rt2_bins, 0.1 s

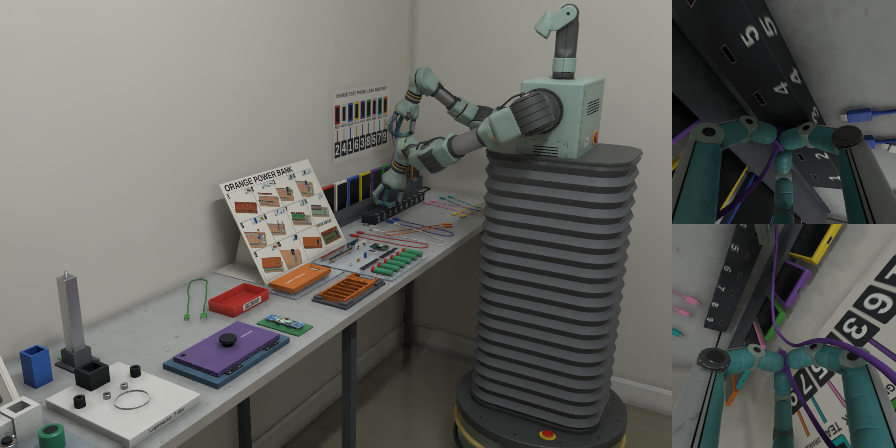R 679 -223 279, 42 0 -91, 91 2 42, 7, tips 0 -9 131, 11 5 133, -12 6 132. L 646 -76 43, 39 1 -92, -92 -1 -39, 9, tips 0 5 131, 14 -9 133, -14 -9 133. Base. Camera -467 1975 679, 52 -80 -29, -84 -54 0

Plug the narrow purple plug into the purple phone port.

0 128 128 128 128 128 128 243 128 128 128 128 128 128 128 128 128 128 128 128 128 128 128 244 128 128 128 128 128 128 128 128 128 128 128 128
